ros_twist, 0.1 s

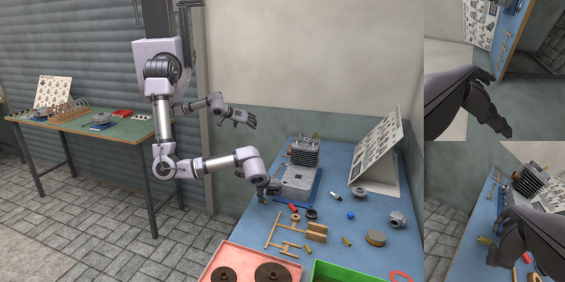R 428 -287 22, 1 5 -100, 57 82 5, 14, tips 15 26 108, 23 67 110, 5 43 74, -11 40 66, -27 38 59. L 344 282 110, 24 63 -74, -96 26 -8, 96, tips 15 12 123, 26 -105 124, 5 -106 125, -16 -106 122, -40 -102 103. Base. Camera 346 -1209 707, -12 90 -42, 99 11 -6

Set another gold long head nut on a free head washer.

right_twist: {linear: {x: 0.009, y: -0.001, z: -0.082}, angular: {x: 0.00, y: 0.00, z: 0.00}}
right_gripper: {position: 0.014}
right_thumb: {thumb_x: 0.000, thumb_y: 0.000, thumb_z: 0.000}
right_index: {index_x: 0.000, index_y: 0.000, index_z: 0.000}
right_middle: {middle_x: 0.000, middle_y: 0.000, middle_z: 0.000}
right_ring: {ring_x: 0.000, ring_y: 0.000, ring_z: 0.000}
right_little: {little_x: 0.000, little_y: 0.000, little_z: 0.000}
left_twist: {linear: {x: 0.000, y: 0.000, z: 0.000}, angular: {x: 0.00, y: 0.00, z: 0.00}}
left_gripper: {position: 0.096}
left_thumb: {thumb_x: 0.000, thumb_y: 0.000, thumb_z: 0.000}
left_index: {index_x: 0.000, index_y: 0.000, index_z: 0.000}
left_middle: {middle_x: 0.000, middle_y: 0.000, middle_z: 0.000}
left_ring: {ring_x: 0.000, ring_y: 0.000, ring_z: 0.000}
left_little: {little_x: 0.000, little_y: 0.000, little_z: 0.000}
cmd_vel: {linear: {x: 0.000, y: 0.000}, angular: {z: 0.00}}
